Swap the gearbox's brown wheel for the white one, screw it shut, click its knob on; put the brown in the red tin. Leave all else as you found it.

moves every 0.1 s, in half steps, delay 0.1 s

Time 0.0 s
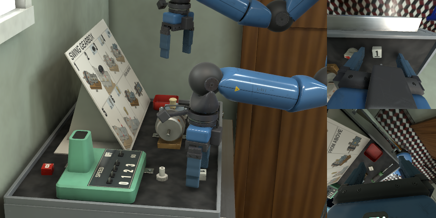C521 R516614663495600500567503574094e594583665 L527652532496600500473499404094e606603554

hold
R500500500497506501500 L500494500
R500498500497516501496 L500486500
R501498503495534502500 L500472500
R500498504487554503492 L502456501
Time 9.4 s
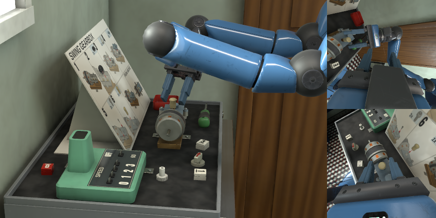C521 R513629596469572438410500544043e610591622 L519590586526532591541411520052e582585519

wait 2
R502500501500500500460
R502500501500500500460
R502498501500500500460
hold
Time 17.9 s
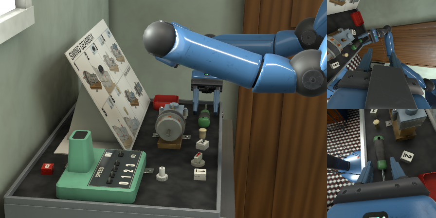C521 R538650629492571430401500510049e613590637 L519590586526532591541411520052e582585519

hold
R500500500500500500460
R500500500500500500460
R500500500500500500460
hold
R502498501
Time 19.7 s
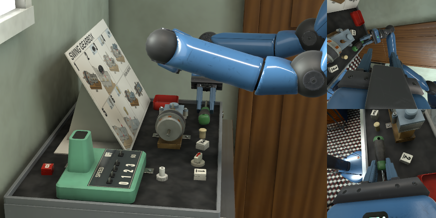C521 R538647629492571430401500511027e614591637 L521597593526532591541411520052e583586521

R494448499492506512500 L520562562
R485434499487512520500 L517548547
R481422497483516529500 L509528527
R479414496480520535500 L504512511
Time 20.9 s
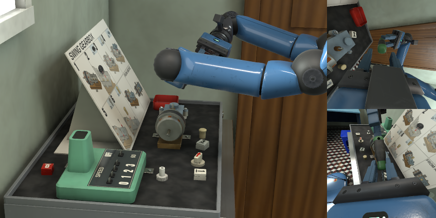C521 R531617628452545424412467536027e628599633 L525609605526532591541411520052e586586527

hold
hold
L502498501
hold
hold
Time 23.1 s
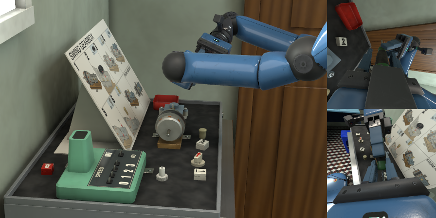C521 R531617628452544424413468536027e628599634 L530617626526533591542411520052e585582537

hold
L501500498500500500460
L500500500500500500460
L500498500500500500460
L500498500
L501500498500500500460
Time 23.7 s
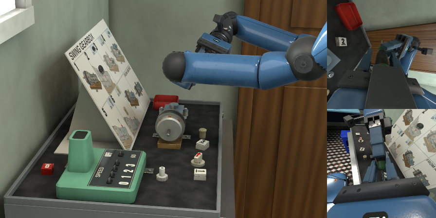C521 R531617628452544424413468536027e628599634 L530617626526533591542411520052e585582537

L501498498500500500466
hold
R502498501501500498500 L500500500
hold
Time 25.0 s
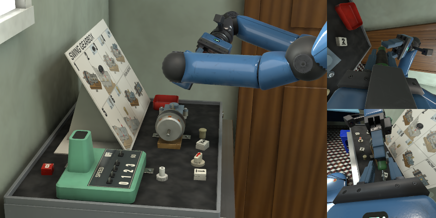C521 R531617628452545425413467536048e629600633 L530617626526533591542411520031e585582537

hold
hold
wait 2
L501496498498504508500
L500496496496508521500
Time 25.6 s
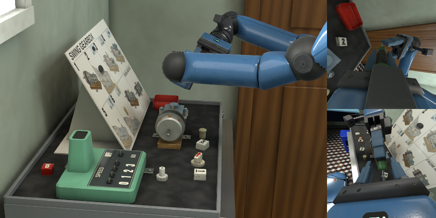C521 R531617628452545425413467536052e629599633 L530617626526533591542411520031e585582537

L497492492494516538500
R502498501 L496492489493524553500
R504496505 L494488486492530561500
R508494511 L493488483489536566500
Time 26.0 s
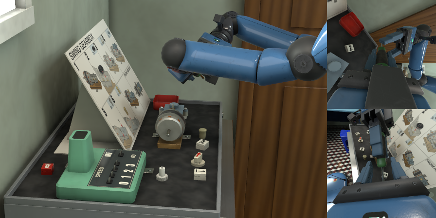C521 R531617628452545425413467536052e629599633 L530616624526546585571431515031e585582538

R512488520 L493486483488542568500
R518484527 L495486484488546563500
R520490522498502495500 L495486484487550561500
R519502512496508489497 L493488483486552558500
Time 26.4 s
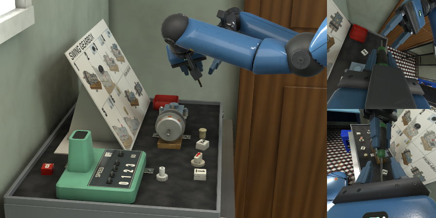C521 R534614633452545425413468536052e629599635 L528613620524566571597476490031e584580540

R513522491496514482500 L493486483485554555500
R507542472493520474500 L494486481486558554500
R503556454491526469495 L492486480484562548500
R499560448493528470494 L492484480485564544500
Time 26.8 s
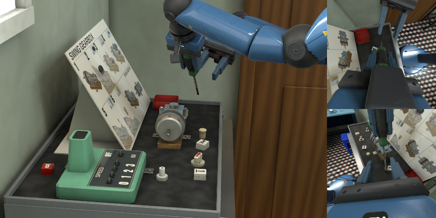C521 R537620631451549428413481546049e633601632 L526610617520581556589510455031e583577544

R499548457494522477500 L492484480484566541500
R500530473496514487500 L494484481481568537500
R501514489496506494500 L493484483480570535500
R501504498499502497500 L493484483480570530500
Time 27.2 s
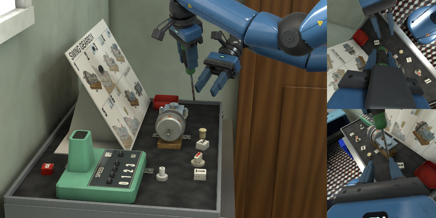C521 R536631622449555434421499561043e638604626 L524607612514594532542524413031e581571549

L494482481478572525500
R502498501 L492482480477574522500
L492482480478572516500
L494484481478566511500
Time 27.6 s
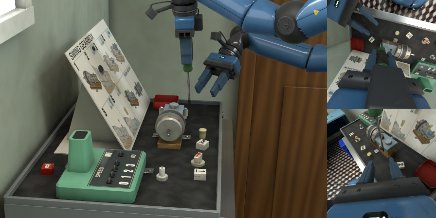C521 R536631622449555434421500561043e638604626 L523604608509599513492513401031e580565554

L496488487483548507500
L497492492489530504500
L499494497495516502500
hold
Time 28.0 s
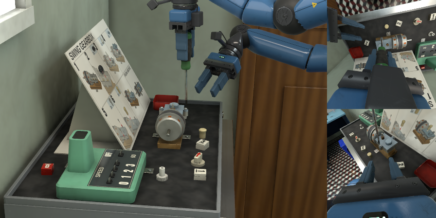C521 R537631622449555434421500561043e638604626 L521601605504600497454499411031e580561558

hold
L501500498
hold
hold
L500498500
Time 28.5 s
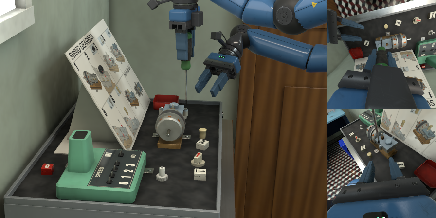C521 R536631622449555434421500561043e638604626 L521601605504600496453499412031e580561558

hold
L500500500
L501506503
L501514503
L502516501
L503514499500496500500
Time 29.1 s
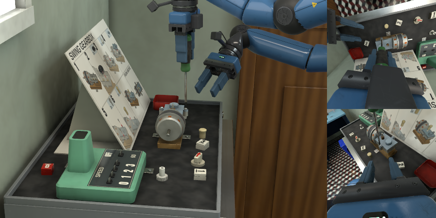C521 R536631622449555434421500561043e638604626 L521603605504600496453499412031e580561558

L504510497499478502500
L504512497497458501500
L502512496497430501500
L503512495496404500500
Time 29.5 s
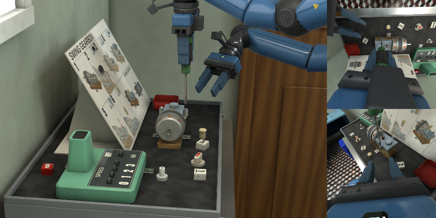C521 R537630622449555434421500561043e638604626 L522604605503600497476498403031e580562558

L503512495495392502500
L503512495495388502500
L503512495493386501500
R498500499 L503512495494386499500
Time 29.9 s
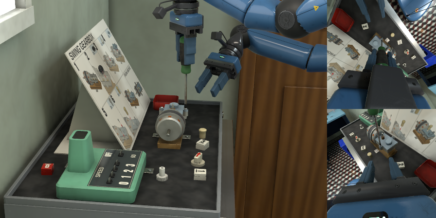C521 R537631622449555434421500561043e638604626 L522604605503600498555497416030e581563558

L502510496496400500500
L502508496494418499500
L502508496496452500500
L502508496496484498500
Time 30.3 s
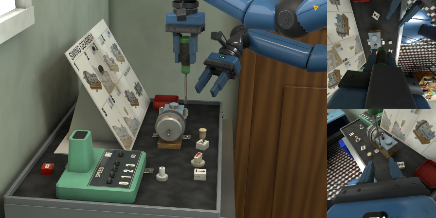C521 R537631622449555434421500561043e638604626 L522604605503600498594496466030e580563558

hold
hold
L502508496496478498500
L503508499496454500500
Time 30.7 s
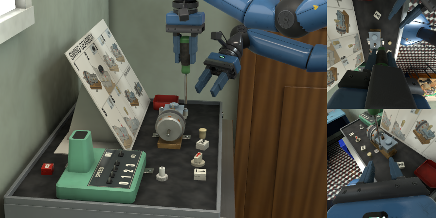C521 R537631622449555434421500561043e638604626 L522604605503600498596496473030e580563558

L504510497496428500500
L504510497496404500500
L505510496496390500500
L505510498495386502500
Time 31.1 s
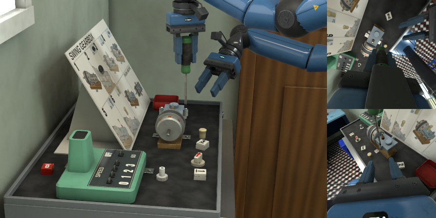C521 R537631622449555434421500561043e638604626 L522604605503600498597498526030e580563558

L505510498495384502500
L504510497496384500500
L504510497496384500500
L503510499496384500500
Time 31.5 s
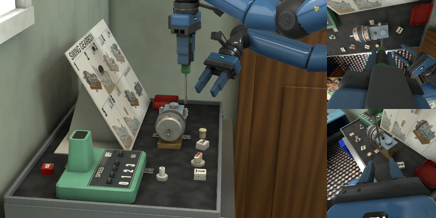C521 R537631622449555434421500561043e638604626 L522604605502600498531501595030e581564557

L504510500496384500500
L504510500496384500500
L503510499496384500500
L503510499496386500500
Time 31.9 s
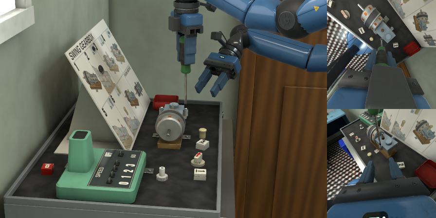C521 R537631622449555434421500561043e638604626 L522604605502600497446504584030e581563558

L503508499496398500500
L502506501496416500500
L502506501498452499500
L503506499499484497500
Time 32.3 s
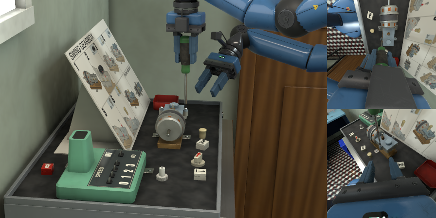C521 R536631622449555434421500561043e638604626 L522604605503600497405504530030e581563558

hold
hold
L500496500501504498500
L498488499501510498500
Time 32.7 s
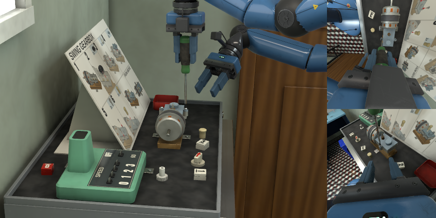C521 R536631622449555434421500561043e638604626 L522604605503600497404504527030e580562558

L498488499501522498500
L500494500501538498500
L500496500502566496500
L500498500504594497500
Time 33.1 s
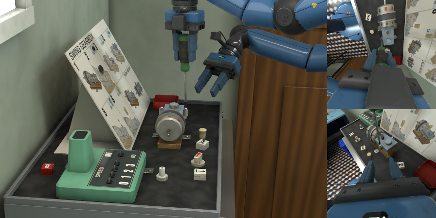C521 R536631622449555434421500561043e638604626 L521602605504600497413505550030e580561558

L501498498504608497500
L503500499505612496500
L500498500505614496500
L500498500505614496500
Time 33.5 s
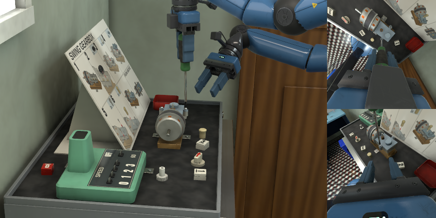C521 R536631622449555434421500561043e638604626 L521602605504600497468504595030e580561558

L500498500505614496500
L500500500505616496500
L500500500505616496500
L503498499505614496500
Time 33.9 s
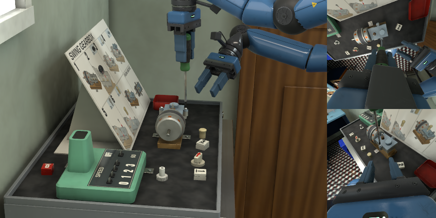C521 R536631622449555434421500561043e638604626 L521602605504600497553500585030e580561558

L503498499506614496500
L500500500506616496500
L500498500504616497500
L500498500504614497500
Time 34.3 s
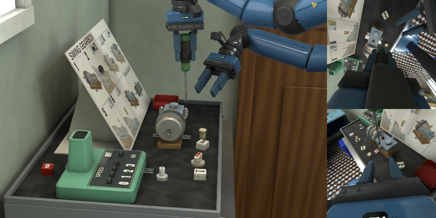C521 R536631622449555434421500561043e638604626 L521602605505600497600496501030e580561558

L502498501505614496500
L500498500505616496500
L500500500505616496500
L501500498505614496500
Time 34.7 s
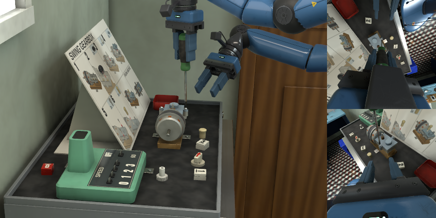C521 R536631622449555434421500561043e638604626 L521602605505600496563494423030e579561558

L503498499506614496500
L503498499506612496500
L500500500504600497500
L500502500504582497500
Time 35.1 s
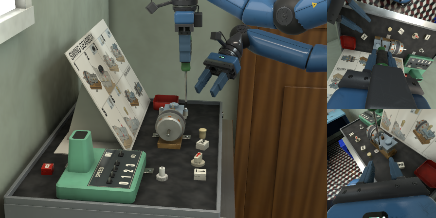C521 R536631622449555434421500561043e638604626 L521602605504600497482497402030e580561558

L503508499503548499500
L504512497500512500500
L503510499499482502500
L504510497497456501500
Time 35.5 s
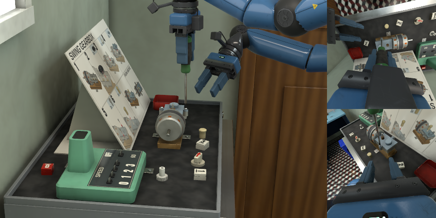C521 R536631622449555434421500561043e638604626 L522604605504600497457499410030e580562558

L502510496497428501500
L502510496497404501500
L504510497495390502500
L503510499495384502500
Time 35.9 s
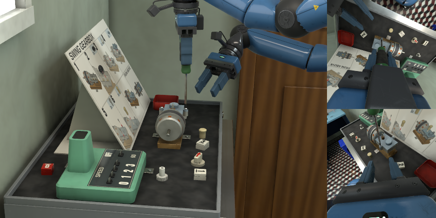C521 R537631622449555434421500561043e638604626 L522604605503600498505497400030e580563558

L501510498495382502500
L501510498495384502500
L502510496495384502500
L502510496495382502500
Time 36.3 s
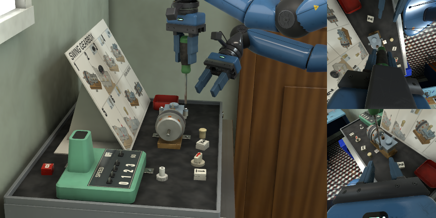C521 R537631622449555434421500561043e638604626 L522604605503600497586496449030e580563558

L502510496496382500500
L502510496496382500500
L503510499493384501500
L503510499493382501500
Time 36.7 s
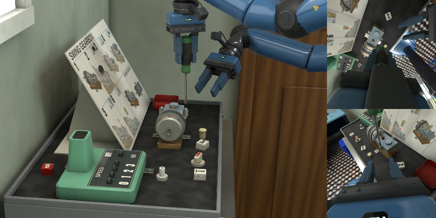C521 R537631622449555434421500561043e638604626 L522604605503600498597497525030e581563557

L502510496495382502500
L502510496495382502500
L502510496496382500500
L502510496496382500500
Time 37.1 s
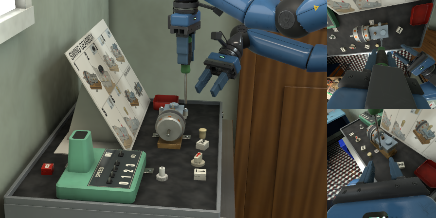C521 R537631622449555434421500561043e638604626 L522604605503600498531501595030e581563558

L504510497495382502500
L504510497493384501500
L504510497493384501500
L504510497495384502500
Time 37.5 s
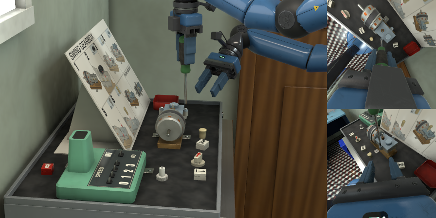C521 R537631622449555434421500561043e638604626 L522604605503600497446504584030e581563558

L501508498496398500500
L501506498496416500500
L501506498498450499500
hold
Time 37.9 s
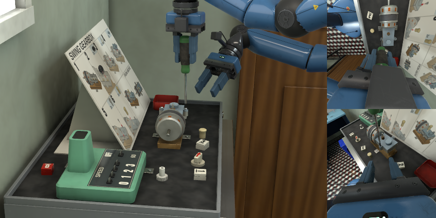C521 R537631622449555434421500561043e638604626 L522604605503600497406504534030e580563558

hold
L503506499498498499500
hold
L503504499
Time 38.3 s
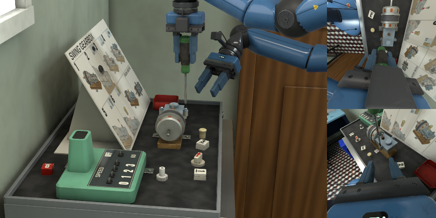C521 R537631622449555434421500561043e638604626 L522604605503600497404504527030e580563558

L500496500499504497500
L499488502499510497500
L500488500501520498500
L500494500503538499500
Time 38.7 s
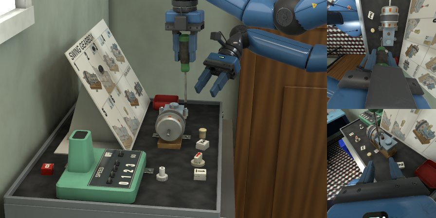C521 R536631622449555434421500561043e638604626 L521603605504600497406505533030e580562558

L501498498504568497500
L501498498504594497500
L500498500504606497500
L500498500505612496500
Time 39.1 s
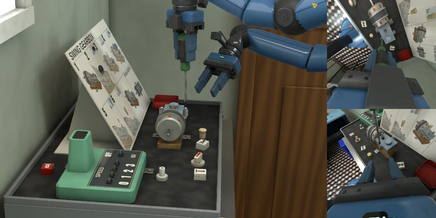C521 R536631622449555434421500561043e638604626 L521602605504600497439505579030e580562558

L500498500505614496500
L500498500504616497500
L502498501504616497500
L502500501505614496500
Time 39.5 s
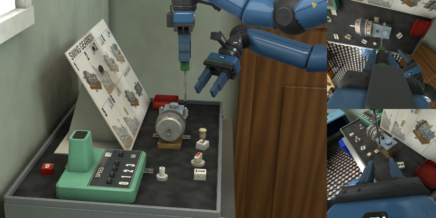C521 R536631622449555434421500561043e638604626 L521602605504600497523502597030e580561558

L501500498505614496500
L501498498505614496500
L500498500505616496500
L500498500505616496500
